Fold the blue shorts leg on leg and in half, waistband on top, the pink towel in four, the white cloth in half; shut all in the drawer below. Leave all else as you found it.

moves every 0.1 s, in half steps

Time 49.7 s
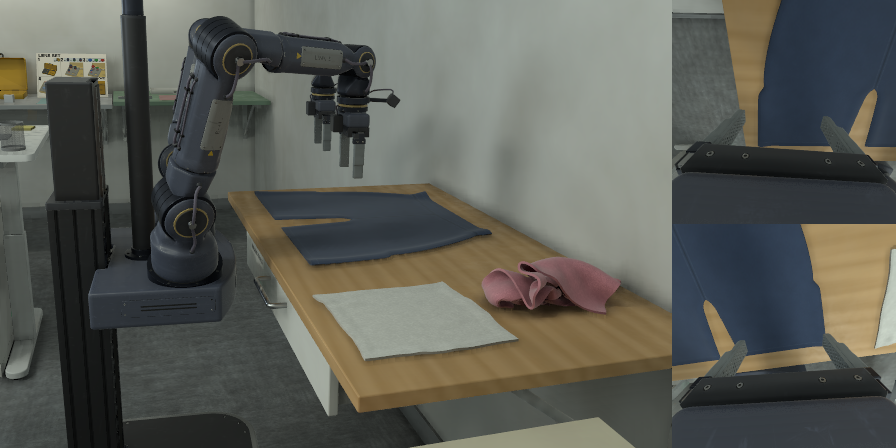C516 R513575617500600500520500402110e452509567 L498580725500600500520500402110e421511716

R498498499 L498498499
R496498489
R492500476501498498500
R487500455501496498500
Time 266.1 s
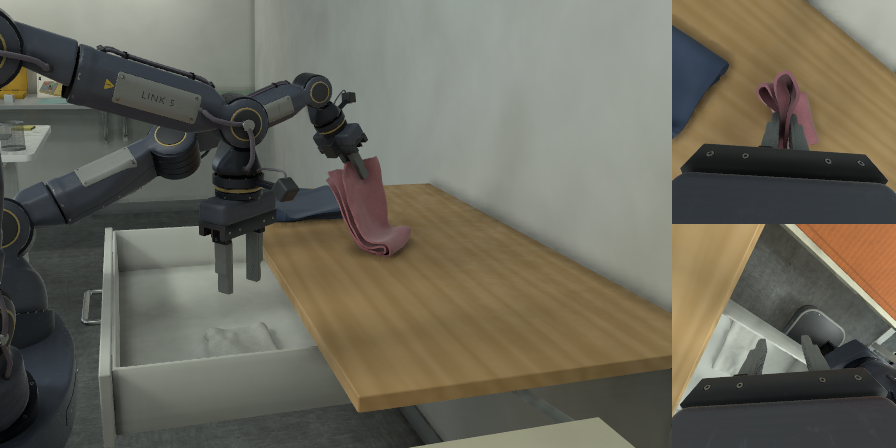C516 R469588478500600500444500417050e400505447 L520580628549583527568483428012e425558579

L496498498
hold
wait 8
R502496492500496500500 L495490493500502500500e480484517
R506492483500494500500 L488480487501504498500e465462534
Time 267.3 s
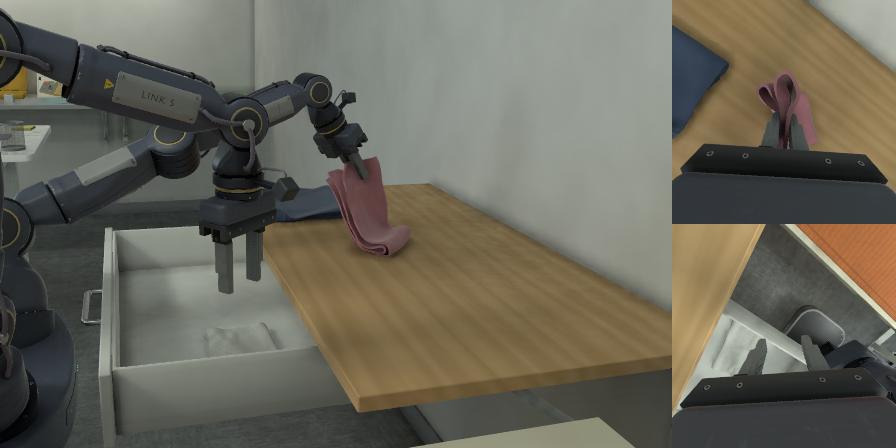C516 R469587478500600500445500416050e400505447 L520579628549583527568483428012e424556580

R513486475500490500500 L480468481e454454533
R517482466500488500500 L475464474501506498500
R521480462500484500500 L472456466501508498500
R524480456500482500500 L468452462501508498500
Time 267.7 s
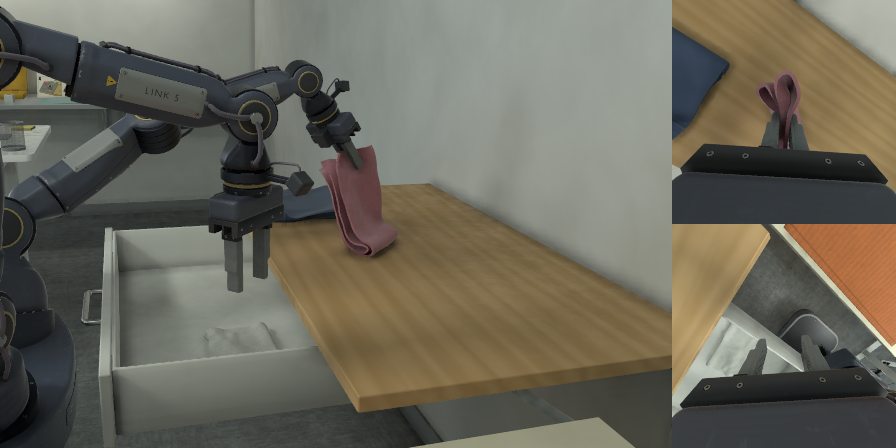C516 R473584471500600500453500412050e402506444 L516572623551582526565483426012e413545587

R522482460500482500500 L465456458501506498500
R521482463498482499500 L464462455503506499500
R517484470498482499500 L463474453503508499500
R515488474500484500500 L462484450501510498500
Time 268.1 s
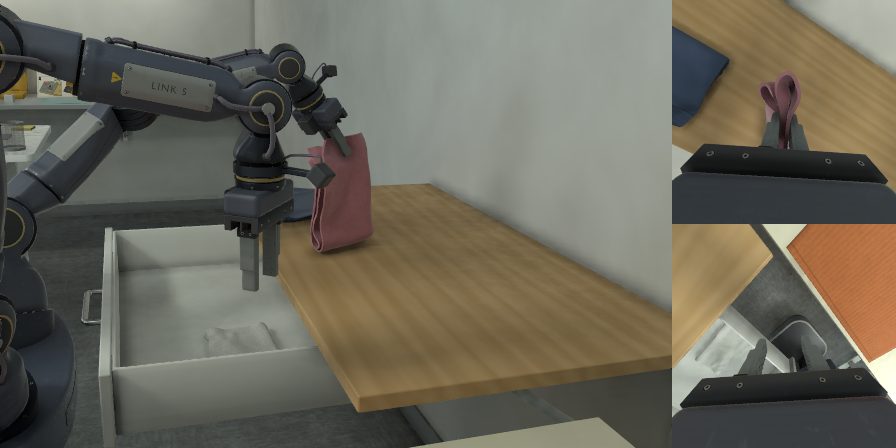C516 R478580464500600500466500406050e404506442 L509564614553581525562484423012e402535588

R513490478500488500500 L457490447500510500500
R512490481501492498500 L455492442500510500500
R512490481501492498500 L453492437502510501500
R510492480500492500500 L451492433501512503500
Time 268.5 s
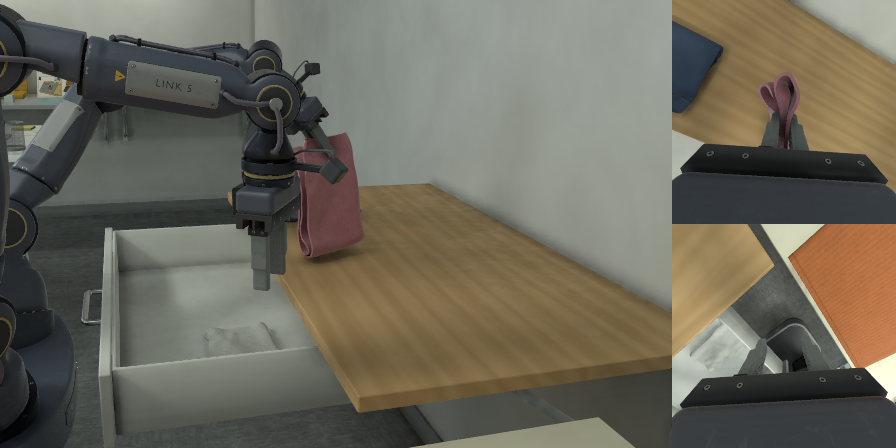C516 R481578460500600501473501404050e405506441 L499563602555581523556485419012e390526588

R511492483500492500500 L450494430499512502500e452474494
R510492485500492500500 L447496431499510502500e453474492
R510492485498492499500 L446494428501510503500e453472488
R510492485498492499500 L445494426501512503500e453474483
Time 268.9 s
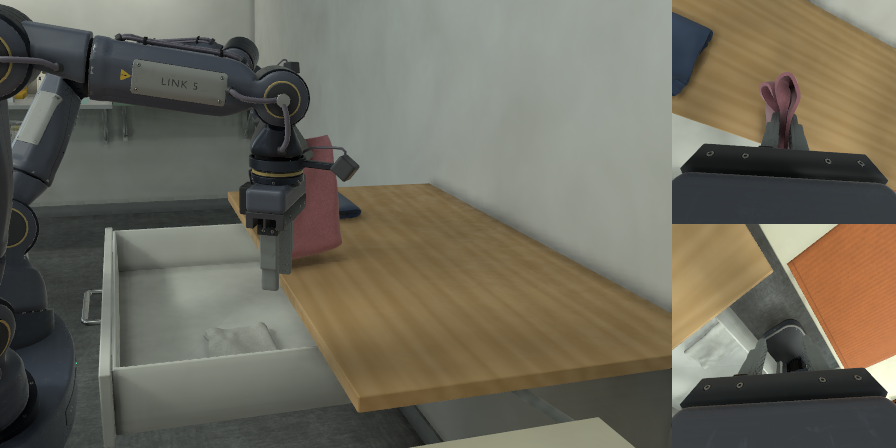C516 R484577456500600500479500402050e407507442 L489562587555581519551486415012e378520585

R507494486500492500500 L444496425500512500500e454476479
R505494489500492500500 L446496424500510500500
R505494489501492498500 L444496423501510503500
R507494490500492500500 L446496424501512503500
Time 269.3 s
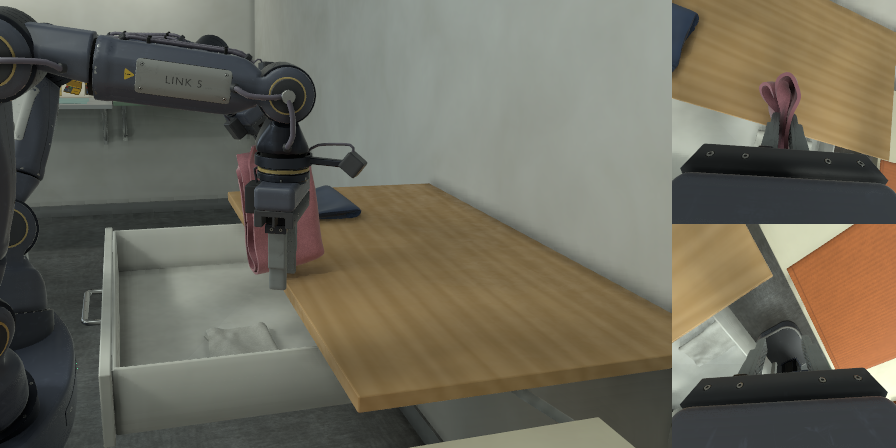C516 R485576454500600500485500401050e408507442 L477562570556581516545486412012e368514580

R504496493500492500500 L449496428499512502500
R503496495500492500500 L451498433500510500500
R503496495500492500500 L451498433502510501500
R500498496500492500500 L454498435501510503500
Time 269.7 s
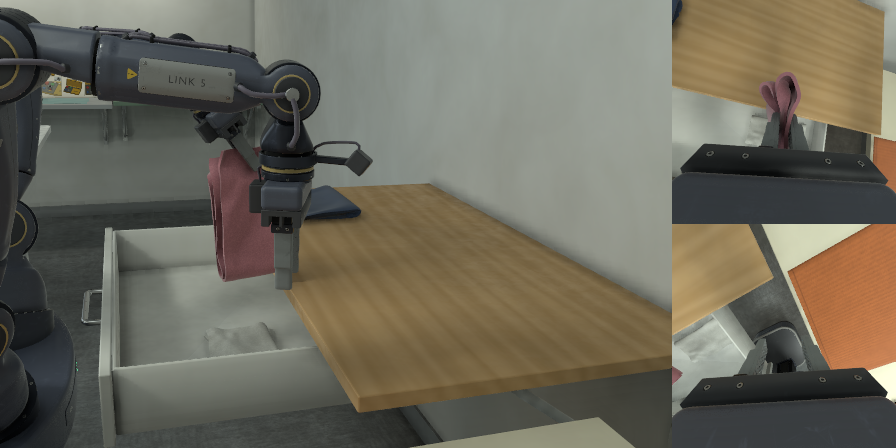C516 R487575452500600500491500400050e409508442 L466561555556582512539487409012e360511575

R498500499 L455500437499510502500
L456502440499508502500
L453506437501506503500
L453508437
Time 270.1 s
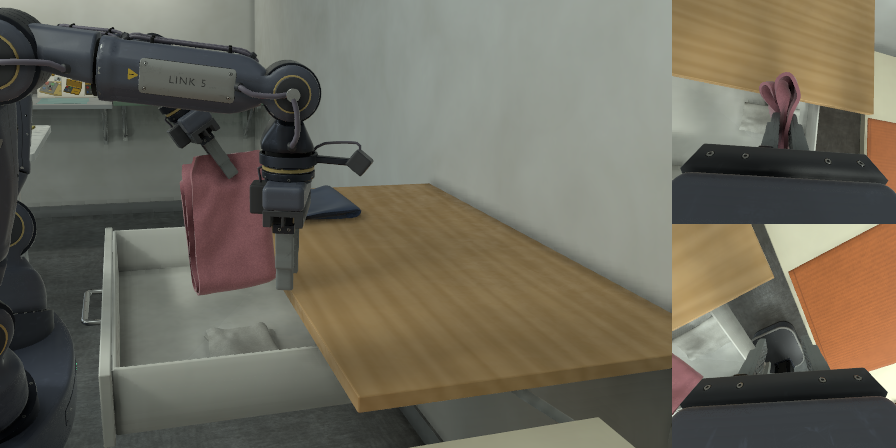C516 R487575452500600500494500400050e410508442 L457562542556583510534488407012e355510572

L452512436502506501500
L453516437501506503500
L455520437501506503500
L458522441
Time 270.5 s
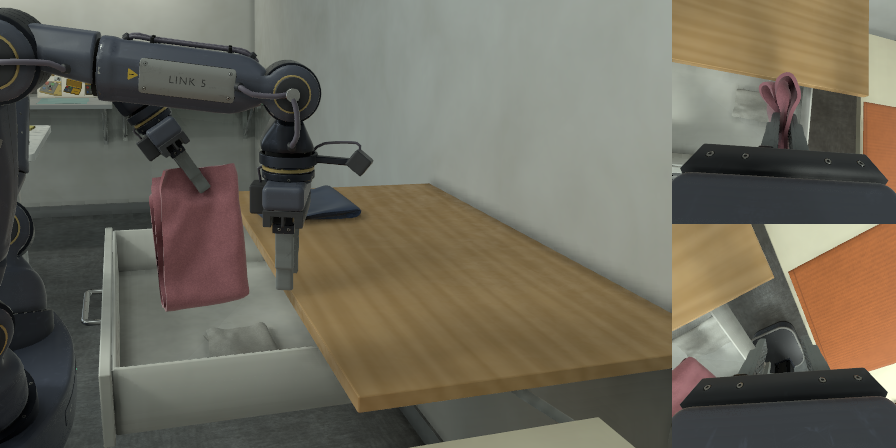C516 R487575452500600500493500400050e410508442 L447566528555583509532489406012e354509571

L462522447501506503500
L466524452
L471526459501506503500
L479526467
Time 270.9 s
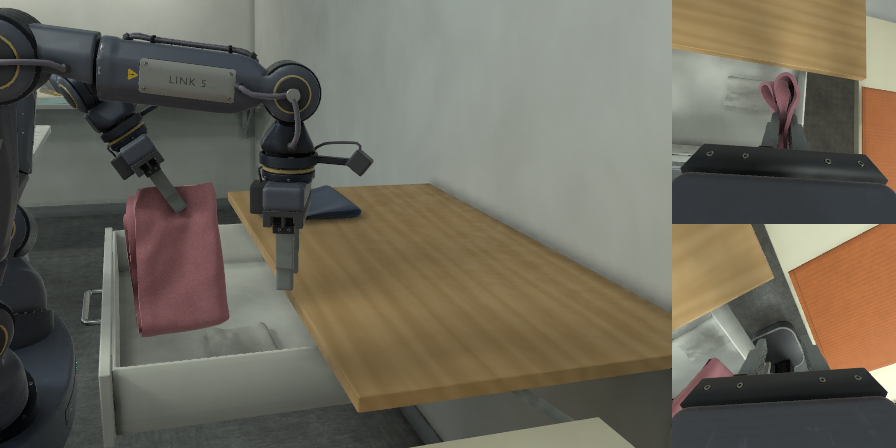C516 R487575452500600500493500400050e410508442 L440571518554584508529490405012e358509571

L486526475499504502500
L491526482500504500500e530504506
L495528488e530504506
L497532492e530504504
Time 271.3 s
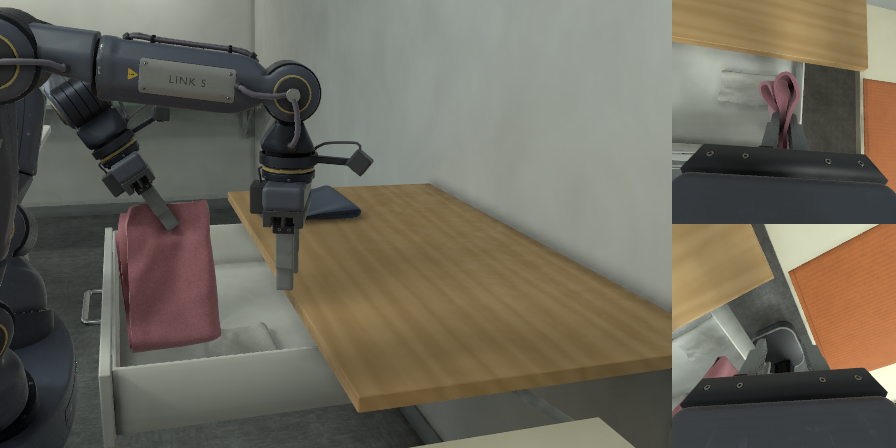C516 R487575452500600500493500400050e410508442 L438577514554584507528491404012e364510572

L497534492e527504500
L497538492e530504499
L496540494500502500500e530504497
L497542496e530506497
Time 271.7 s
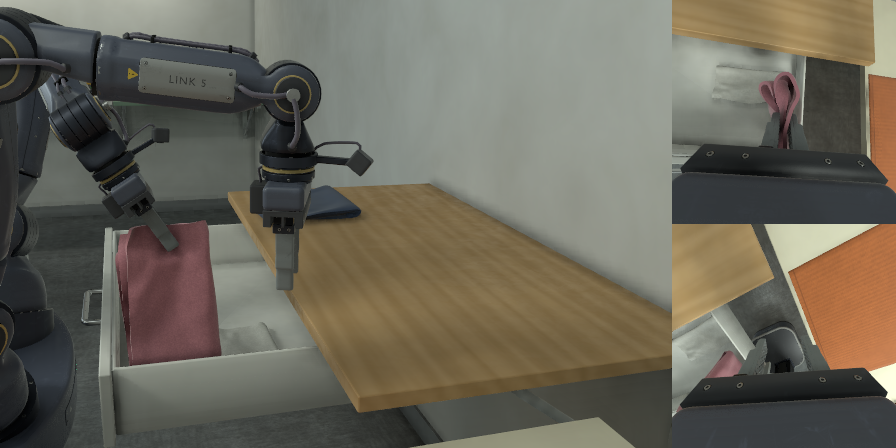C516 R487575452500600500493500400050e410507442 L438586512554584507528491404012e370511572

L497540496e529506496
L497534496
L498526499
L498518499
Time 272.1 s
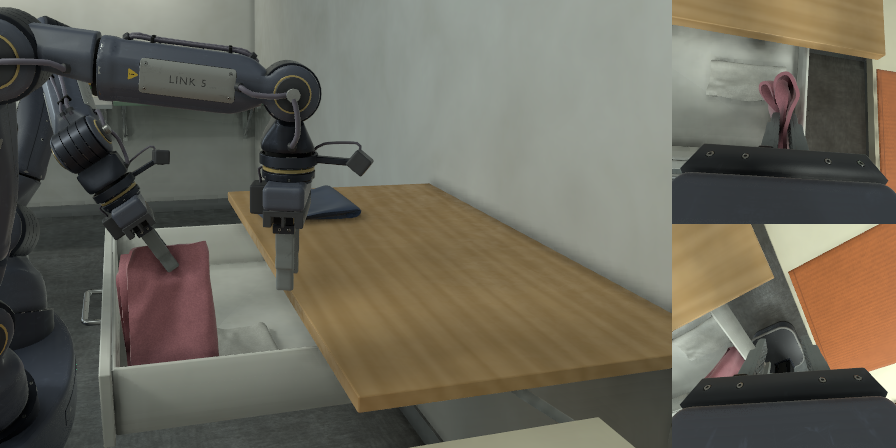C516 R487575452500600500493500400050e410508442 L438594512554584507527491404012e376512572

L498508499
hold
hold
hold
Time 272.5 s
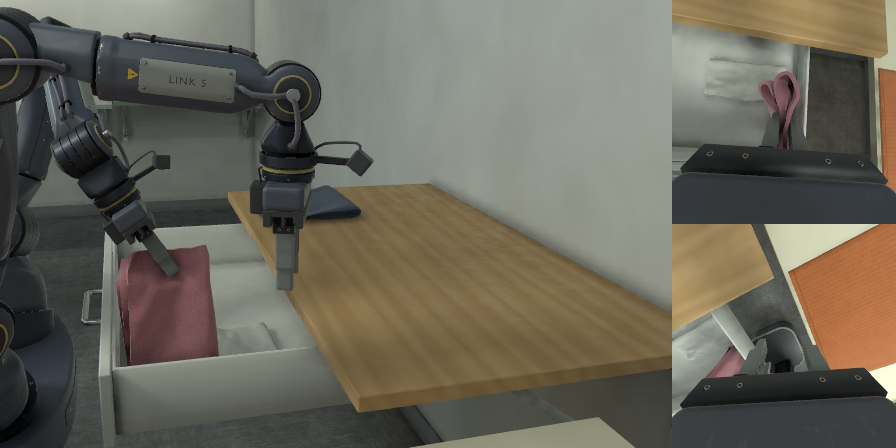C516 R487575452500600500493500400050e410508442 L438595512553584507527491404012e377512571

hold
hold
R496498503 L497498501
hold
hold
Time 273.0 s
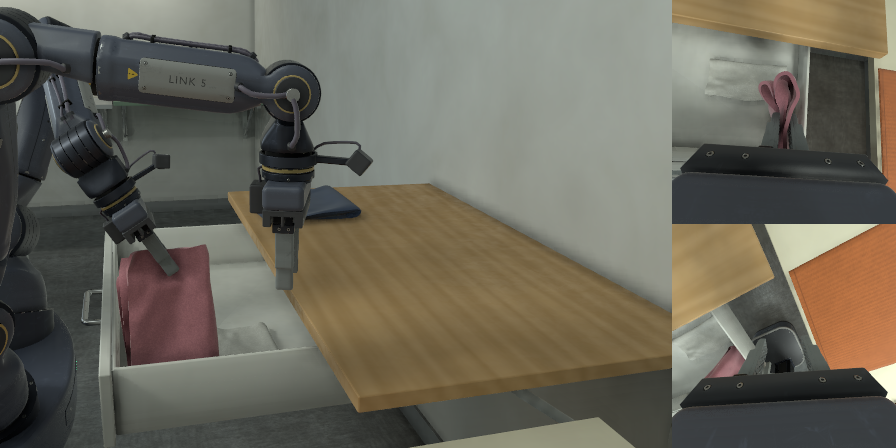C516 R487575453500600500493500400050e409508442 L438595512554584507527491404012e376512571

hold
hold
hold
hold
L497506501
